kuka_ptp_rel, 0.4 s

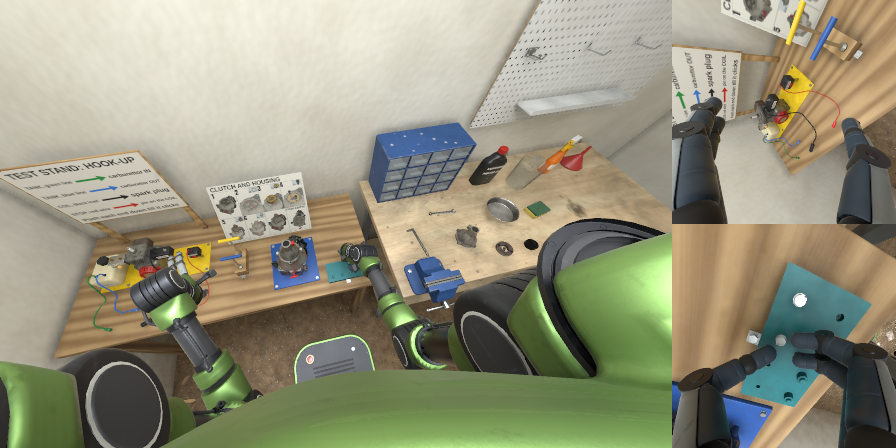R joints -6 -3 76 25 -38 141, 474 -153 848, 0 0 -100, -87 -49 0, 14, tips 0 -16 129, 12 15 131, -12 15 131. L joints 26 -15 134 0 -109 0, 424 385 1148, 69 33 -65, -58 -28 -76, 126, tips 0 75 145, 12 -74 147, -12 -74 147. Torso joints 842. Base. Head -12 58. Camera 100 -14 1834, 52 -11 -85, -21 -98 0

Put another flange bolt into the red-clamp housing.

R: PTP_REL {A1 -0.10, A2 0.09, A3 -0.21, A4 -0.01, A5 0.15, A6 0.05}
R: GRIP(8.9)
R: SET_thumb({thumb_x 0.0, thumb_y 4.1, thumb_z 0.1})
R: SET_index({index_x 0.0, index_y -4.0, index_z 0.1})
R: SET_middle({middle_x 0.0, middle_y -5.1, middle_z 0.1})
